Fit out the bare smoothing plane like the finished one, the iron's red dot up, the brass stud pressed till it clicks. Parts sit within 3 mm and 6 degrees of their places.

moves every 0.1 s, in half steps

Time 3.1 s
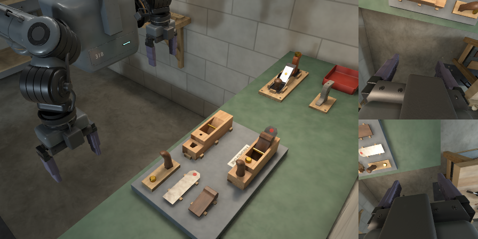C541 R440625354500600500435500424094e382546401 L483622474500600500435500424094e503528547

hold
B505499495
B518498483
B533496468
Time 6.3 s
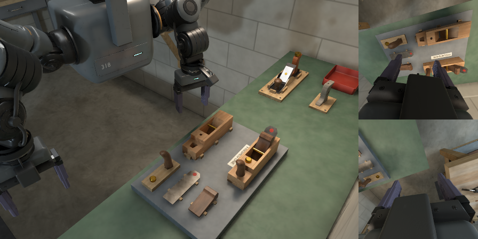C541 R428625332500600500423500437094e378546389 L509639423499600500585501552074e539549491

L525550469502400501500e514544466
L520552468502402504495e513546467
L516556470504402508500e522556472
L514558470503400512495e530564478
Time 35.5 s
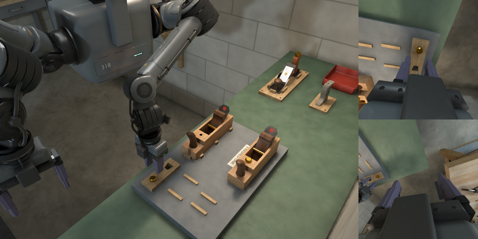C541 R428625332500600500423500437094e378546389 L476679396501600500424500565038e512577453

L491510488
hold
hold
L500510500
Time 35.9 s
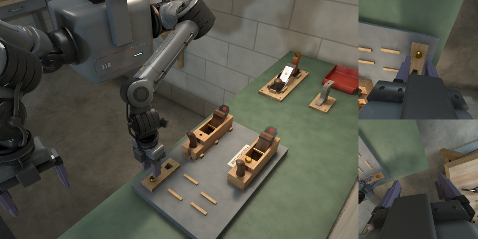C541 R428625332500600500423500437094e378546389 L475680394501600500424500565038e511578452

L500524500
L500538500
L500544500e505538491
L500536500e508536493
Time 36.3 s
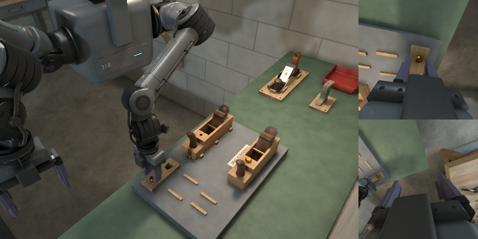C541 R428625332500600500423500437094e378546389 L475688394501600500424500565038e511584450

L500522500e507522498
Le503508500
L500502500
hold
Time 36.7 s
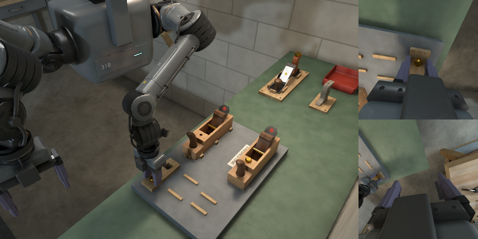C541 R428625332500600500423500437094e378546389 L475691394501600500424500565038e511587450

L500500500502500501462
hold
hold
hold
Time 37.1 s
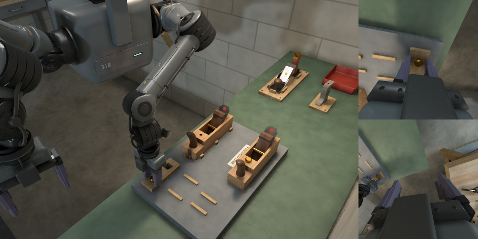C541 R428625332500600500423500437094e378546389 L475691394500600501424500565036e511587450

hold
hold
L502500501
hold
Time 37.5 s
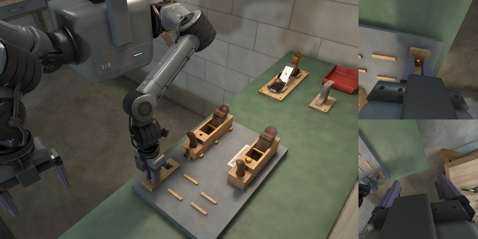C541 R428625332500600500423500437094e378546389 L475691394500600501424500565021e511587450

hold
hold
L500486500
L503470502
L519452518e525458520
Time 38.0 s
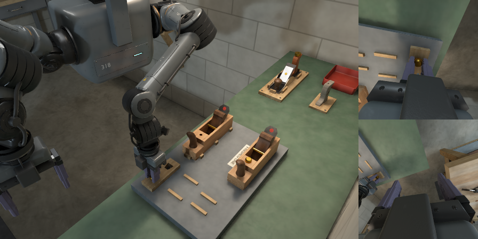C541 R428625332500600500423500437094e378546389 L475688395500600501424500565021e512585450

L536436536
L547430550500500500500
L554430558
L557428560
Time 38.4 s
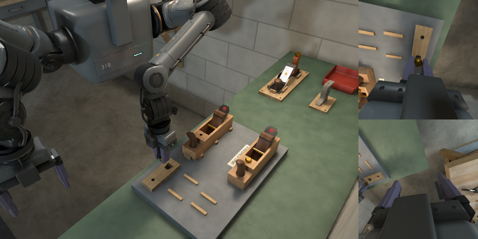C541 R428625332500600500423500437094e378546389 L485673405500600500424500565021e525573460

L559432561e556444567
L565444566
L568458572
L571474574
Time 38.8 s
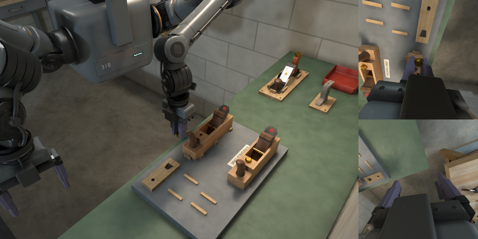C541 R428625332500600500423500437094e378546389 L499660419500600500424500565021e539563476

L573492575e558488581
L570514573e551500574
L562534564e545514559
L537556540
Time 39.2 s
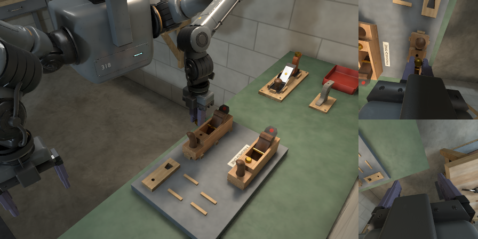C541 R428625332500600500423500437094e378546389 L515663435500600500424500565021e551563492

L514570514
L502558501
L500538500
L500518500
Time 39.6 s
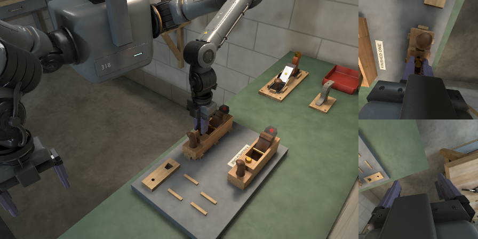C541 R428625332500600500423500437094e378546389 L517675437500600501424500565021e554570490

hold
hold
hold
L500504500
L500508500
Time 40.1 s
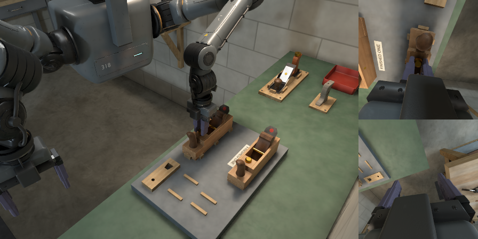C541 R428625332500600500423500437094e378546389 L517676437500600500424500565021e554571490

L500510500
L500510500
L500510500
L500510500
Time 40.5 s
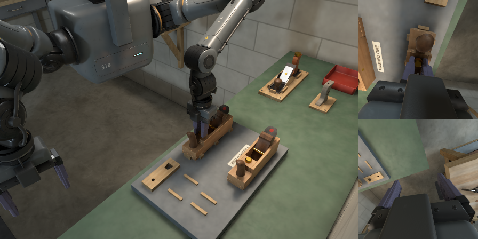C541 R428625332500600500423500437094e378546389 L517678437500600500424500565021e554573489

hold
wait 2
L500500500500500500510
hold
hold
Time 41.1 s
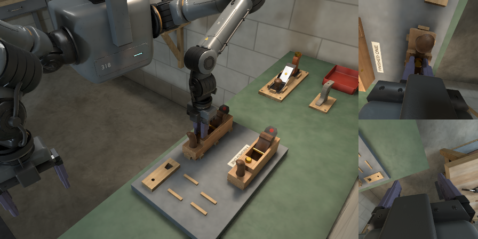C541 R428625332500600500423500437094e378546389 L517679437500600500424500565023e554573489

hold
L500498500
L500492500
L502486501
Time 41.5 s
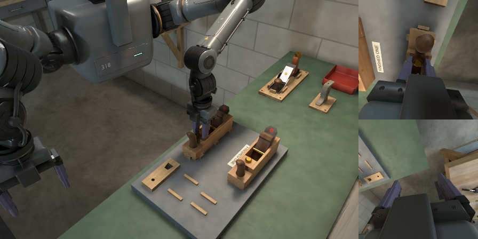C541 R428625332500600500423500437094e378546389 L517678437500600500424500565031e554573489

L502488501
L500492500e496488502
L500494500
L500498500
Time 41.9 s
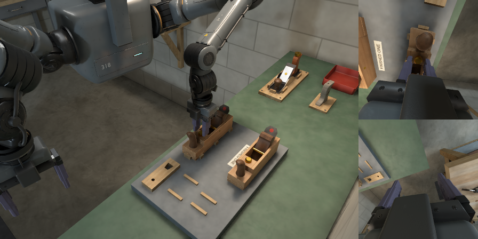C541 R428625332500600500423500437094e378546389 L517676437500600500424500565031e554571490

hold
L500500500500500500469
hold
hold
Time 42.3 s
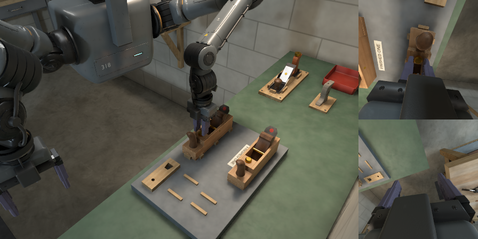C541 R428625332500600500423500437094e378546389 L517676437500600500424500565018e554571490

hold
hold
hold
hold
L500506500
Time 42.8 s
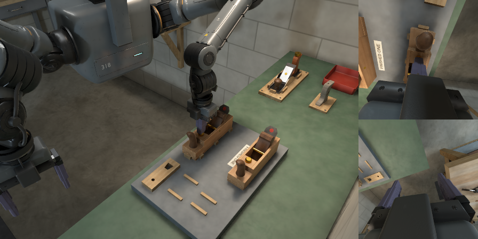C541 R428625332500600500423500437094e378546389 L517676437500600500424500565000e554571490

L500512500
L500514500
L500518500
L500524500
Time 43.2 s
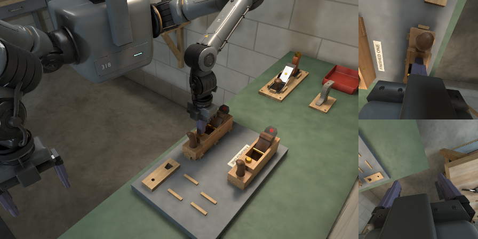C541 R428625332500600500423500437094e378546389 L517677437500600501424500565000e554571489

L500530500
hold
hold
L498518499
L498506499498500499518
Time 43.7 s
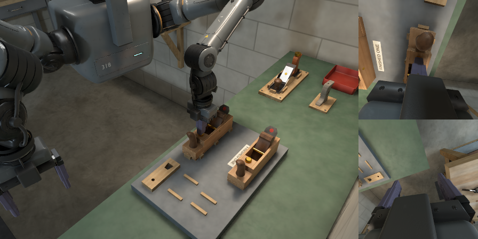C541 R428626332500600500423500437094e378546389 L517677437500600501424500565000e554572489

L498480499
L500450497500500500540
L501424498500500500540e492454527
L500414500500500500540e488448529
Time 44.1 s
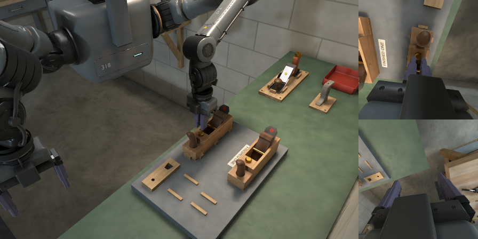C541 R428625332500600500423500437094e378546389 L517667436500600500424500565021e553566493

L502418501500500500540e489454530
L500430500500500500540e490464525
L500452500500500500540e492476517
L498470499500500500530
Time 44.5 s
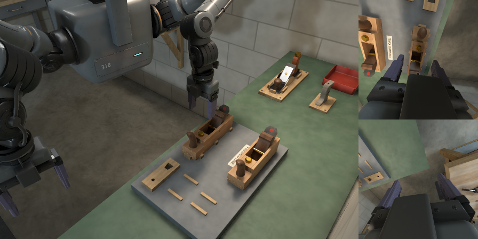C541 R428625332500600500423500437094e378546389 L517652437501600500424500565078e551558498

L500486500
hold
hold
hold
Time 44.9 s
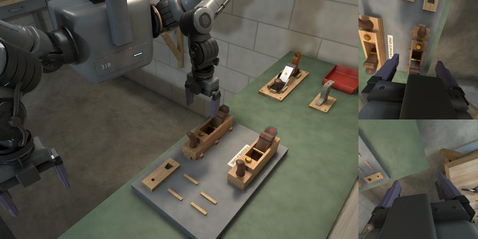C541 R428625332500600500423500437094e378546389 L517650437501600500424500565094e551557499

hold
hold
hold
hold
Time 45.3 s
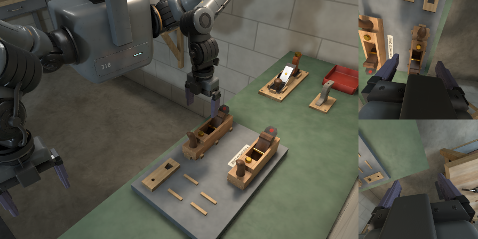C541 R428625332500600500423500437094e378546389 L517650437501600500424500565094e551557499

hold
hold
hold
hold
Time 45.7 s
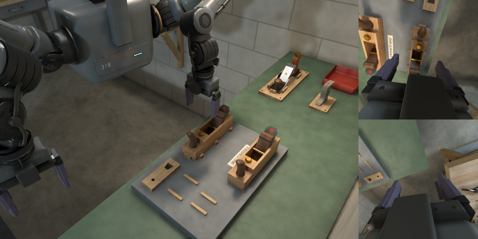C541 R428625332500600500423500437094e378546389 L517650437501600500424500565094e551557499

done
